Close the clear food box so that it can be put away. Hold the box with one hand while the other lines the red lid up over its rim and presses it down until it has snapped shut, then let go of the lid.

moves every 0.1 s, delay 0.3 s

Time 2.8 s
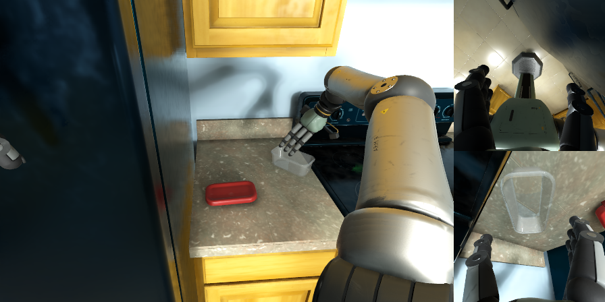C530 R565603447464588530436500423126t500425645i523574647m500574647r477574647e574534345 L435531282500600499565501576126t500576645i523426647m500426647r477426647e453476207

R500529495500503500500t500503500i500497500m500497500r500497500
R500527496t500503501i500499500m500499500r500499500
R500522497501501500500t500510502i500495501m500495501r500495501
R500516497501501500500t500501499i500499499m500499499r500499499
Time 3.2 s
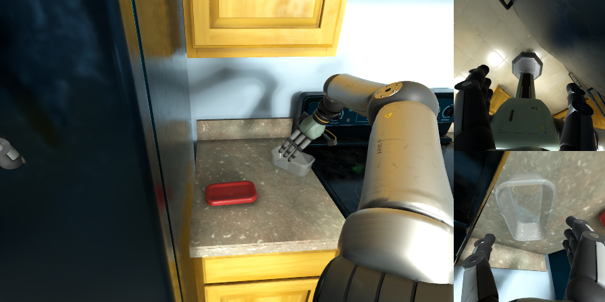C530 R565611447465589530435500424120t500430645i523568647m500568647r477568647e576536345 L435531282500600499565501576126t500576645i523426647m500426647r477426647e453476207

R499511497t500504500i500498500m500498500r500498500
R500505497t500509502i500495501m500495501r500495501
Rt500497499i500502500m500502500r500502500
hold
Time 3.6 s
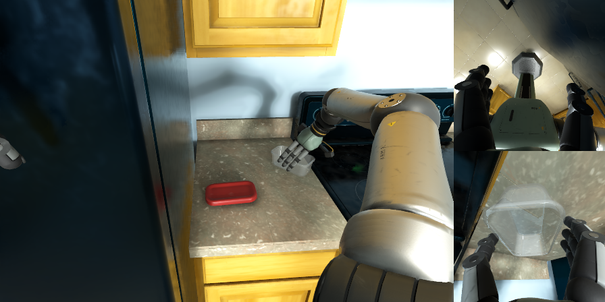C530 R565620446465588532433500426111t500435646i523564647m500564647r477564647e579541345 L435531282500600499565501576126t500576645i523426647m500426647r477426647e453476207

hold
hold
hold
R499497496
